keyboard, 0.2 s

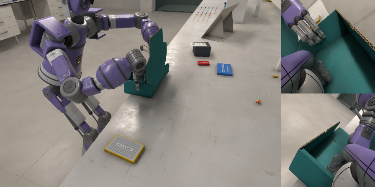R -19 522 859, 0 100 0, 20 0 98, 30, tips 15 24 124, 21 69 126, 4 69 125, -13 70 121. L 58 561 1001, 10 99 -4, 20 2 98, 41, tips 15 -18 124, 21 -74 125, 4 -75 126, -12 -75 122. Base. Camera 1479, -1 55 83, 100 2 0

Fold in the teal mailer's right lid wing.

R> a8 r17 w2 e3 L> f2 s1 x3 thumb 1 -1 1 index 0 -1 0
